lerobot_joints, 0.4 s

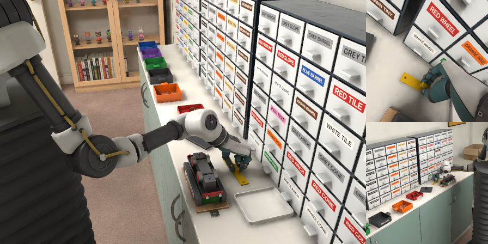R joints 8 21 79 -4 -53 38, 487 -440 18, 6 -4 -100, 83 -55 7, 6, tips 15 34 124, 24 55 125, 6 56 125, -9 40 60, -21 39 55. Torso joints 432. Base. Camera -227 -864 646, 65 58 -49, 66 -75 -2
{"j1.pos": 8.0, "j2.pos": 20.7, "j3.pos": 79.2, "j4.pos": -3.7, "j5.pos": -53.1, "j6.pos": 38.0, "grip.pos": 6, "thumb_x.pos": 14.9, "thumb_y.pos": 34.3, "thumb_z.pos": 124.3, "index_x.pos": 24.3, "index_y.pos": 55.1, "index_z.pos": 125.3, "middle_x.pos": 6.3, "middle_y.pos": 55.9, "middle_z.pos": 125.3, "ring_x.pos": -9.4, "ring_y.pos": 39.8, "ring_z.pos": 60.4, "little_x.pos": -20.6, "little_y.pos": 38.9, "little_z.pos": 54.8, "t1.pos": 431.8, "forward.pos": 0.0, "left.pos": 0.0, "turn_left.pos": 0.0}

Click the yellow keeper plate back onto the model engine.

{"j1.pos": 7.9, "j2.pos": 21.0, "j3.pos": 80.9, "j4.pos": -3.4, "j5.pos": -54.7, "j6.pos": 38.1, "grip.pos": 0, "thumb_x.pos": 22.1, "thumb_y.pos": 81.8, "thumb_z.pos": 94.5, "index_x.pos": 17.7, "index_y.pos": 30.0, "index_z.pos": 112.1, "middle_x.pos": 4.1, "middle_y.pos": 31.1, "middle_z.pos": 110.0, "ring_x.pos": -10.4, "ring_y.pos": 40.7, "ring_z.pos": 57.5, "little_x.pos": -20.8, "little_y.pos": 39.9, "little_z.pos": 52.1, "t1.pos": 431.7, "forward.pos": 0.0, "left.pos": 0.0, "turn_left.pos": 0.0}
